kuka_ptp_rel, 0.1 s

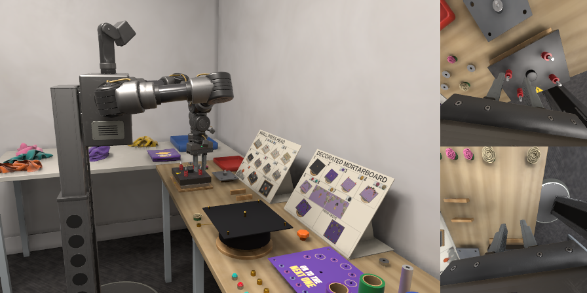R joints 98 11 -111 117 -69 -1 86, 417 -88 167, 0 0 -100, -95 -31 0, 29. L joints 96 32 -113 114 -70 -3 -46, 464 223 148, 0 0 -100, -60 -80 0, 38. Torso joints 826. Base. Camera 132 -1496 611, 25 94 -23, 97 -26 1

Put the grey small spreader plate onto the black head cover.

R: PTP_REL {A1 -0.02, A2 0.10, A3 -0.03, A4 0.05, A5 0.02, A6 -0.06, A7 -0.05}
L: PTP_REL {A1 -0.66, A2 -2.67, A3 -0.20, A4 -7.82, A5 0.39, A6 2.32, A7 -4.94}
